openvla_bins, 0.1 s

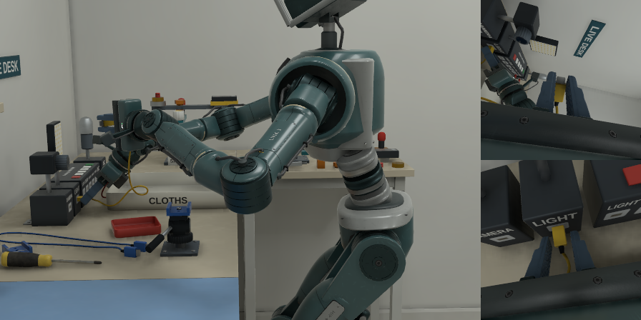R -403 99 1817, -69 71 14, -1 -20 98, 29. L -314 -85 1585, -71 -7 70, -6 -99 -16, 16. Base. Camera 466, -2 -98 -18

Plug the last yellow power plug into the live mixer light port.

129 125 127 128 128 128 66 128 128 128 128 128 128 0 128 128 128
